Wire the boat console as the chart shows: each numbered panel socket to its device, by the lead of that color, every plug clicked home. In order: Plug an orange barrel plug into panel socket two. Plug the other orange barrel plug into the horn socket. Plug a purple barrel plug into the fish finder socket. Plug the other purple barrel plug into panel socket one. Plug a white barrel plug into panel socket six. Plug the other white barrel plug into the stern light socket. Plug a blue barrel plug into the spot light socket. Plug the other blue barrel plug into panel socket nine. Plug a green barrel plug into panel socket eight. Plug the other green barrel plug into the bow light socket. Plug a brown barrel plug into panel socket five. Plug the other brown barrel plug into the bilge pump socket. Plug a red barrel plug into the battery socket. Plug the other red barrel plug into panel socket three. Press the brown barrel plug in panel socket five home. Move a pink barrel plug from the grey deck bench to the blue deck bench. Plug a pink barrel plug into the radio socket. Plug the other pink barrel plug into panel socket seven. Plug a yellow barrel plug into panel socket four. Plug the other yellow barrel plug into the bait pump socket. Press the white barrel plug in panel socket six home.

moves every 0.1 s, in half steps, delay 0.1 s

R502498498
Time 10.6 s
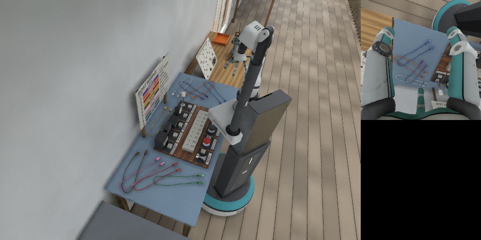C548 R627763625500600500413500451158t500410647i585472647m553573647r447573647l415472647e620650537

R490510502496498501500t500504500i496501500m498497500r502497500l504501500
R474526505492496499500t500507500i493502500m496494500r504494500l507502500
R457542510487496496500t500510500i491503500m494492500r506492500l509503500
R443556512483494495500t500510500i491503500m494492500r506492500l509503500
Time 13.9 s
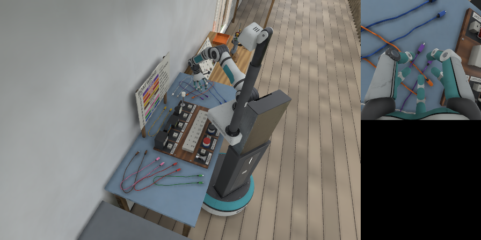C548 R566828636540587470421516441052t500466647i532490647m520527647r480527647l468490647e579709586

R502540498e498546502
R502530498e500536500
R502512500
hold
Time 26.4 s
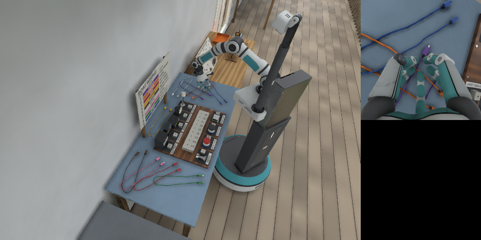C548 R575833642540587471420517442027t500479647i521493647m513517647r487518646l479493647e611708619

R502498500500500502500
hold
R506498497t500499499i501500500m501501500l499500500
R520502486t500497499i502499500m501502500r499501500l498500500
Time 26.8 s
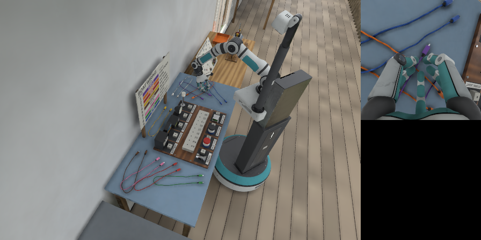C548 R574834642540587470421516441027t500479647i521493647m513517647r487518646l479493647e610709619

R534506475500502500500
R539512470
R537516471
R525518479
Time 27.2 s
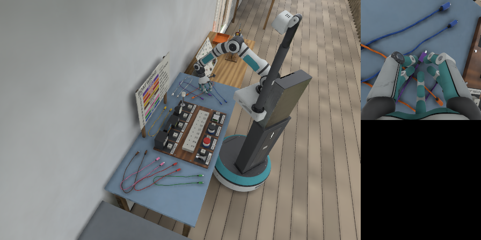C548 R580836638539587469420516442030t500476646i522493647m514519647r486518646l478493647e612706618

R512518490t500501500i498501500m499498500r501499500l502500500
R506514497t500504500i495502500m497495500r503496500l505501500
R504506499t500508501i491503500m495493500r505494500l508502500
R502502500t500510501m496495500r506492500l510503500
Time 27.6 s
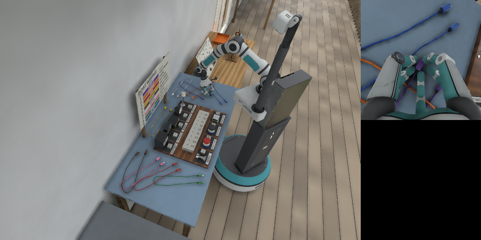C548 R583840635540587469420516442028t500478646i521493647m513517647r487517646l480493647e611707618

R502502500t500505500i494502499m496495499r503496500l505502500
R500500502t500505499i495502499m497495499r499500499l499501499
R500498502i496501498m498497498r501496498l504503498
R500500502t500504497i493502496m497496496r503493496l507504496
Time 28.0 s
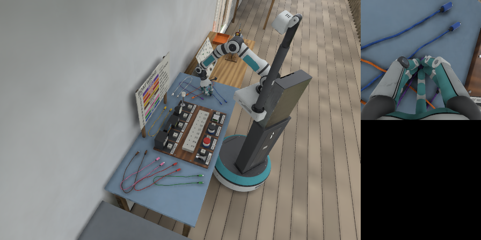C548 R583841635540587469420516442012t500486647i514495647m508511647r492513647l486494647e611707618

R500500502t500503498m498497497
Ri494502497m498497498r503494497l507503497
R500500500t500502499l506503497
hold
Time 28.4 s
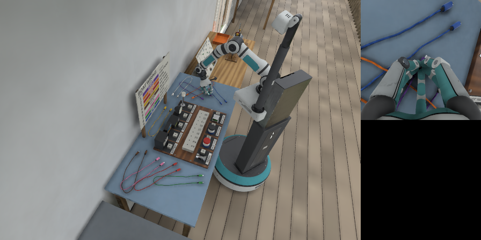C548 R583841636540586469420516442007t500489645i512496646m506508644r493512646l488495646e611707618

Rm498498499
R502496500r502495498
R502492500
R502488500
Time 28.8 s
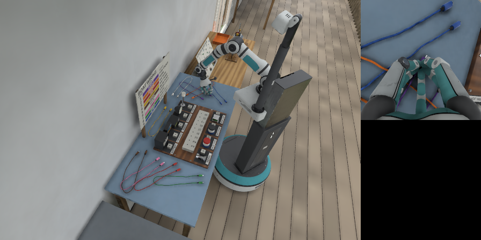C548 R582841636540587469420516442006t500489645i511496646m506508644r494511646l489495646e611707618

R502484500504502499500
R498480502519512490500t500498502i500500501m501502502r498501501l498500501
R494480503537524481500t500498501i500501500m501502501r500499500l500501500
R492482503545530480500t500501499i496501498m499499499r502496498l504502498
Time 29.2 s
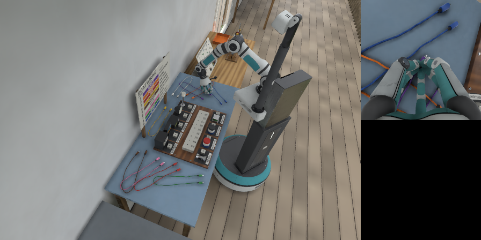C548 R582838636541587473419522446007t500489646i512496646m506508645r493511646l488495646e611705617

R491484506548532483500t500501500i498501500m500500501r501498500l502501500
R491486506550532487500t500502499i495501498m498498499r502497498l504501498
R489488504551530489500
R489488504552530493500t500500501i499500500m500500501r501499500l501500500
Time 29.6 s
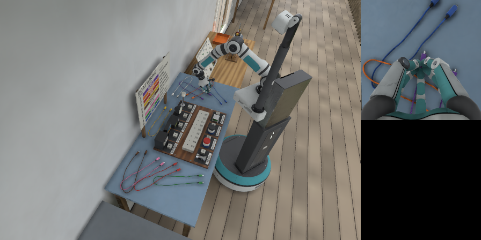C548 R580834638549587497414548484007t500489646i511496647m506509646r493510646l489496646e608703608

R489490504552530497500t500501500i496501498m499498499r502498499l503501499
R488490502553528500500t500502499i495502497m498497498r503496498l505502498
R487492498554528504500t500501500i499500499m500499500r501499500l501500500
R487494498552528509500m500500501
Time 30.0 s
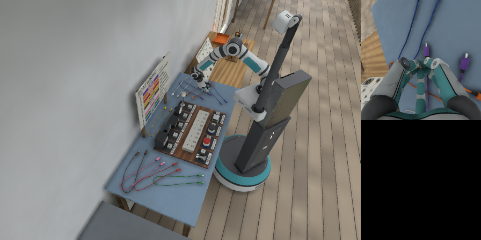C548 R577833640552583517415550518006t500489646i511496647m506509646r493510646l489496647e606703603

R489496496553526513500i499500500l501500500
R491500496552524517500
R493502493552524519500
R495502493551524521500
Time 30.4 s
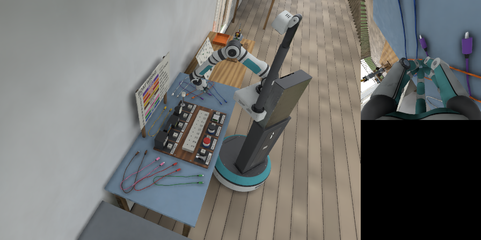C548 R574832640550576541419523554008t500488647i512496647m507509647r492510647l488496647e602704595

R496504491549522526500
R498508490548518530500
R502512489544516529500
R503508493526510518500
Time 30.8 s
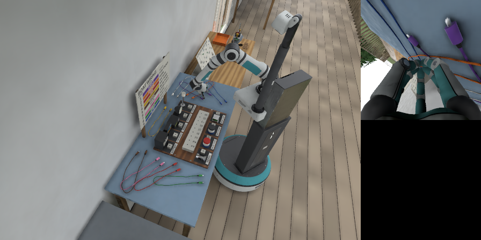C548 R572833639544568558427490568008t500488647i512496647m507509647r492510647l488496647e600706590

hold
R502498500500500502500
hold
Rt500499499i500500499m501501499r500500499l500500499
